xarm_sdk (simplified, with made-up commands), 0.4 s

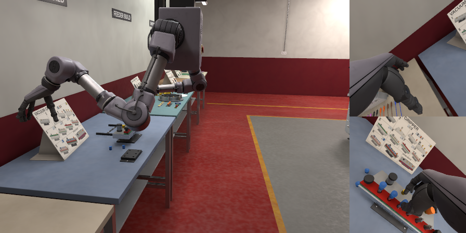R 358 -389 158, 0 0 -100, 100 6 0, 11, tips 14 28 124, 22 64 125, 5 45 63, -12 43 57, -28 40 51. L 497 375 335, 0 0 -100, -100 0 0, 96, tips 15 12 123, 26 -105 124, 5 -106 125, -16 -106 122, -40 -102 103. Base. Camera -138 1378 615, 12 -96 -24, -99 -12 1
right.set_servo_cartesian([358.4, -389.3, 158.3, 179.9, -0.1, 93.3])
right.set_gripper_position(99)
right.move_thumb(14.2, 28.4, 123.9)
right.move_index(22.0, 64.1, 125.1)
right.move_middle(5.0, 45.0, 62.9)
right.move_ring(-11.8, 42.8, 56.6)
right.move_little(-27.8, 40.4, 50.9)
left.set_servo_cartesian([497.4, 374.6, 335.1, 180.0, 0.0, -90.0])
left.set_gripper_position(850)
left.move_thumb(15.0, 12.0, 123.1)
left.move_index(25.9, -105.5, 124.4)
left.move_middle(5.0, -106.2, 125.3)
left.move_ring(-16.1, -106.3, 121.7)
left.move_little(-39.7, -102.0, 103.2)
base.move(0.0, 0.0, 0.0)

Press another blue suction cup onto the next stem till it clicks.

right.set_servo_cartesian([394.9, -305.4, 163.5, 180.2, -0.3, 106.4])
right.set_gripper_position(137)
right.move_thumb(15.2, 25.3, 123.9)
right.move_index(22.0, 67.5, 125.1)
right.move_middle(5.0, 43.4, 73.5)
right.move_ring(-11.6, 40.1, 65.0)
right.move_little(-27.1, 38.1, 58.2)
left.set_servo_cartesian([497.7, 375.2, 335.5, 180.0, 0.0, -90.0])
left.move_index(25.9, -105.4, 124.4)
base.move(-0.1, 0.1, 0.0)
